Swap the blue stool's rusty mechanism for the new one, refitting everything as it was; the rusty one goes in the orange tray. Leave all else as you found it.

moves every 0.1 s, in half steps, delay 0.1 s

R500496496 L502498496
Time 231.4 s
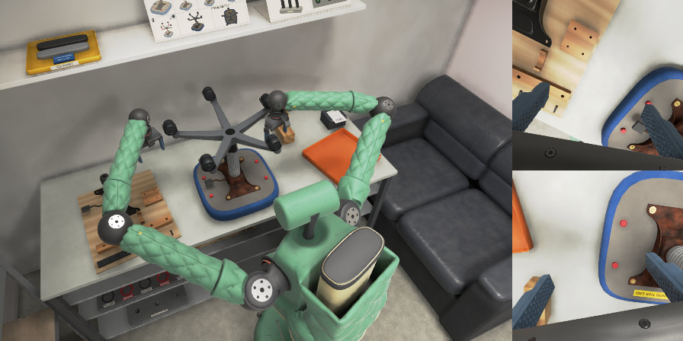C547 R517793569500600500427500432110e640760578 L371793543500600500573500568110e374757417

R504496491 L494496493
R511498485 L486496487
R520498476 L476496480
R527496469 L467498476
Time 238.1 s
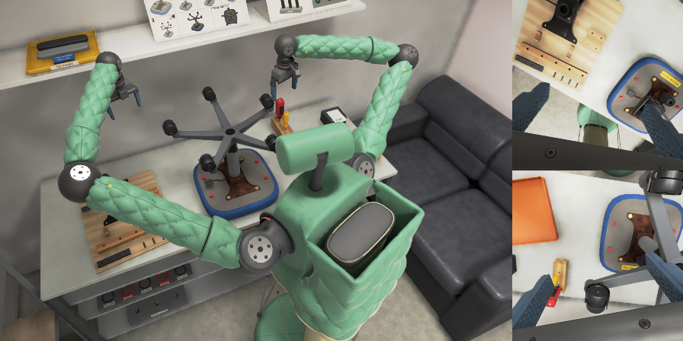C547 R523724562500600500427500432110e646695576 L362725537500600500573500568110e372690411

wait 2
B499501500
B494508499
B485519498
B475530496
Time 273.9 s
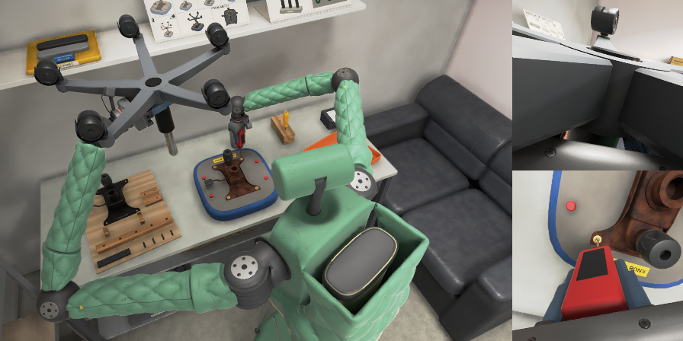C547 R471814591500600500439499421042e592721577 L432653465577493564564500423049e355747350

hold
hold
hold
hold
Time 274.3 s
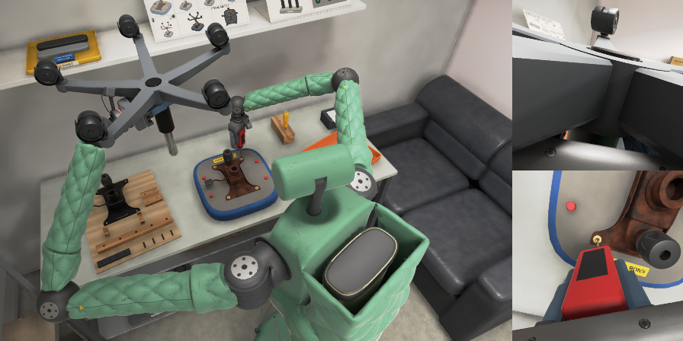C547 R471814591500600500439500421042e592721577 L432653465576493564564500423049e355747350

hold
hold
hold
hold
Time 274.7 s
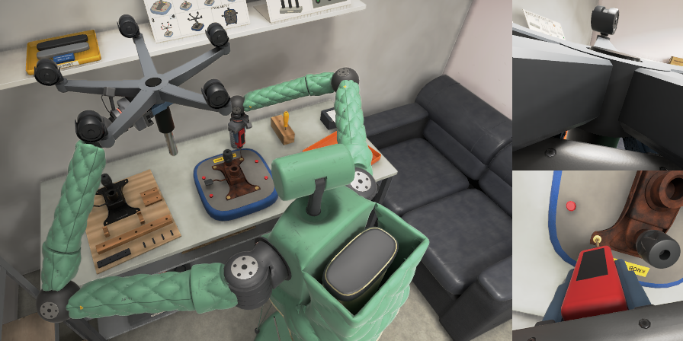C547 R471814591500600500439500421042e592721577 L432653465577493564564500423049e355747350

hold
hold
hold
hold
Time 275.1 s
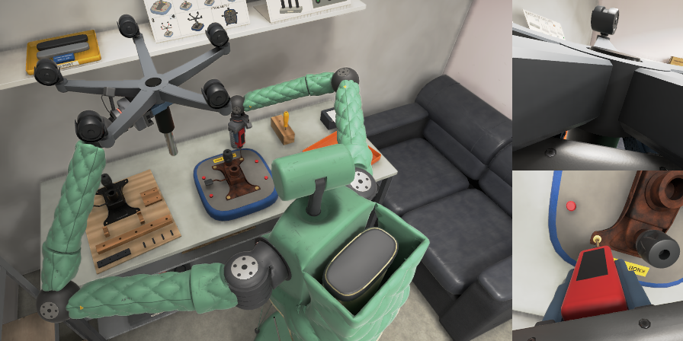C547 R470814591500600500439500421042e592721577 L432653465577493564564500423049e355747350

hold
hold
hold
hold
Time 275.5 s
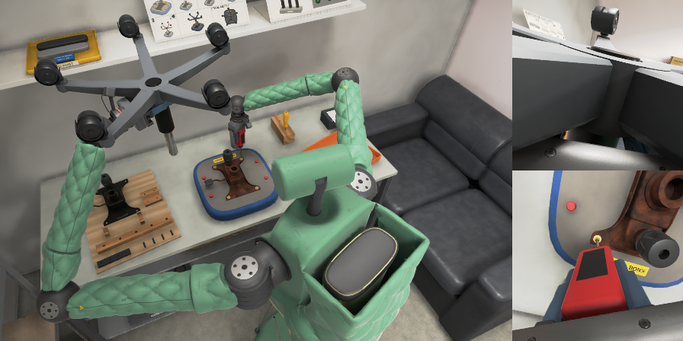C547 R470813591500600500439500421042e592721577 L432653465577493564564500423049e355747350

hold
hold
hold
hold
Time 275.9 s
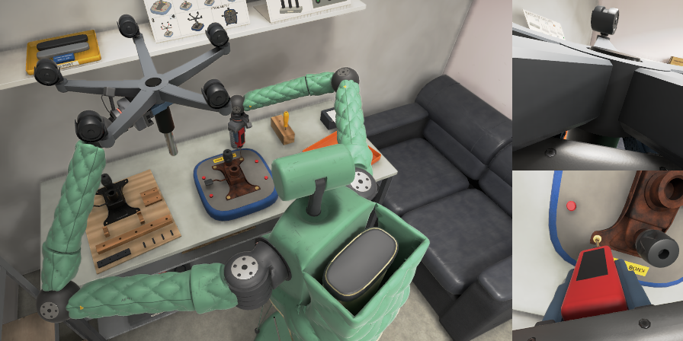C547 R470813591500600500439500421042e592721577 L432653465577493564564500423049e355747351

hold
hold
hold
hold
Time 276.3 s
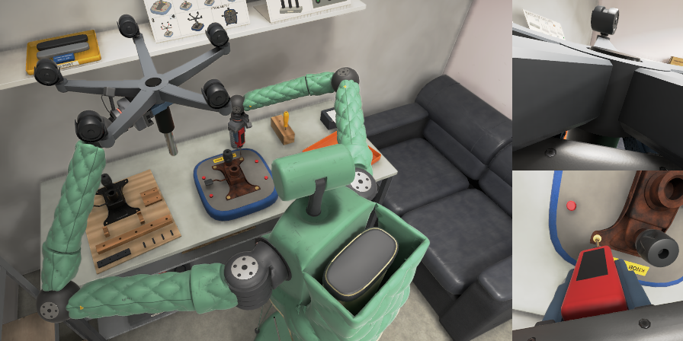C547 R470813591500600500439500421042e592721577 L432653465577493564564500423049e355747351

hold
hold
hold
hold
